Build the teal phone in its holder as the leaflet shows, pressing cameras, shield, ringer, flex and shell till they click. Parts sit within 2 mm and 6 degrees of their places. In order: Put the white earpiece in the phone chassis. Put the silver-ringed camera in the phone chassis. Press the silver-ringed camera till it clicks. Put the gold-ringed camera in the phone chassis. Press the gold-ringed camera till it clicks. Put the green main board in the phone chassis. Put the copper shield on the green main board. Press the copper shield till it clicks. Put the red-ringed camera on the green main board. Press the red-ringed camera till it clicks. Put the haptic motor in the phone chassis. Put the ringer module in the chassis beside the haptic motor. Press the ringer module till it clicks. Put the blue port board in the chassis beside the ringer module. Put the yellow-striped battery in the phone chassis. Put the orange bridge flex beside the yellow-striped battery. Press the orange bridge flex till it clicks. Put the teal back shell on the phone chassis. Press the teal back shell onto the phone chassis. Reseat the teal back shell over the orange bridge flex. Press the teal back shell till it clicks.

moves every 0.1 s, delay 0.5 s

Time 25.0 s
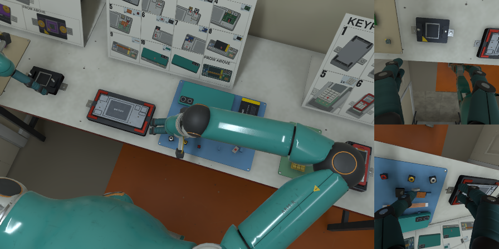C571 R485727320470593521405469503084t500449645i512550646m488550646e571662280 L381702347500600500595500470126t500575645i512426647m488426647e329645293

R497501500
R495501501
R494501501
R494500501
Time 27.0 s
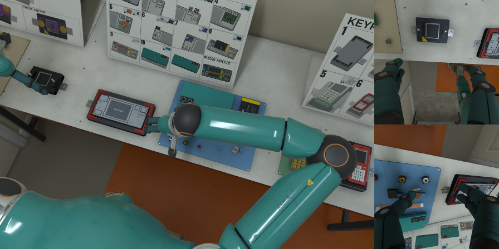C571 R481725320471593521405470504083t500450646i512550646m488550646e568660283 L381702347500600500595500470126t500575645i512426647m488426647e329645293

R503499496496474493500e493497507
R504499496496473494500e490497508
R504499496495473495500
R504500496495473496500
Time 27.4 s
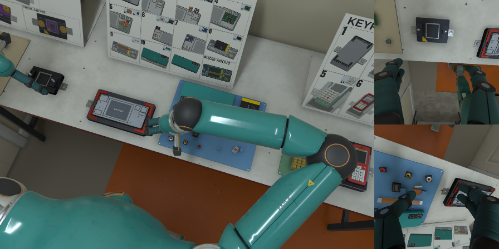C571 R482723319474596513404477484083t500449646i512550646m488550646e567659284 L381702347500600500595500470126t500575645i512426647m488426647e329645293

R504501496495472497500
R503500496494472498500
R503500497493473499500
R504500497493473500500e490504509
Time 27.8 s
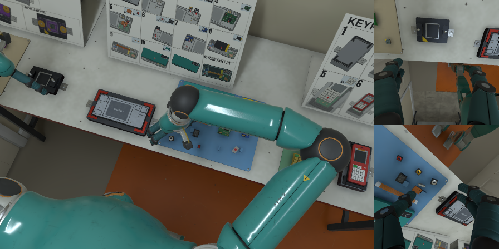C571 R484723317480598498416482449083t500449646i512550646m488550646e564659287 L381702347500600500595500470126t500575645i512426647m488426647e328645293

R504501496493473501500
R503501496493475502500
R503501496493477502500
R504501496495482502500
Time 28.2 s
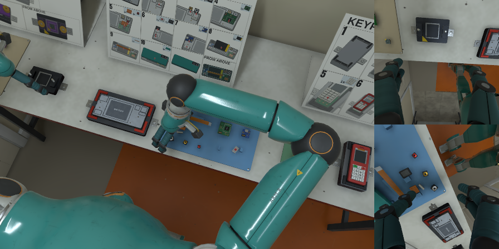C571 R486723315487598482443478421083t500449646i512550646m488550646e560662291 L381702347500600500595500470126t500575645i512426647m488426647e328645293

R504502496496488502500
R503503496498493501500
R502503498499496500500
hold
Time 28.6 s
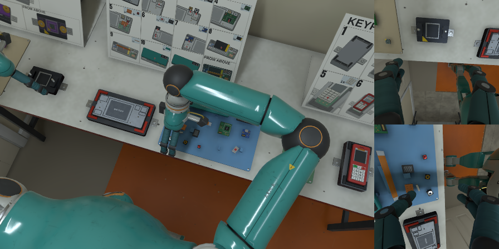C571 R488723313493595468477468408083t500449646i512550646m488550646e557665294 L381702347500600500595500470126t500575645i512426647m488426647e328645293

hold
hold
hold
hold
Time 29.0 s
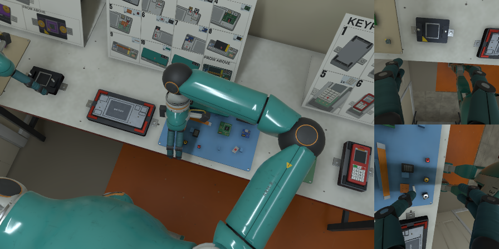C571 R489724311496593464490464407083t500449646i512550646m488550646e557667295 L381702347500600500595500470126t500575645i512426647m488426647e328645293

R499502500499500500500
R499504500498500500500
R499506500497500500500
R499505501497500500500
R500504500497500500500
R500503500497500500500
hold
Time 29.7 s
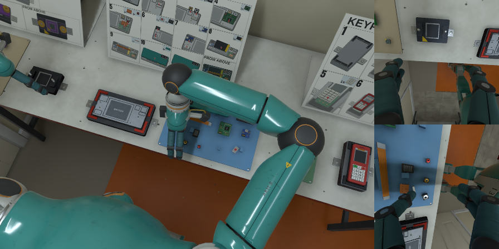C571 R489724311496593463490463408083t500449646i512550646m488550646e556667295 L381702347500600500595500470126t500575645i512426647m488426647e328645293

hold
R500500499
R500500497e501497499
R500500497t500500499e501496499
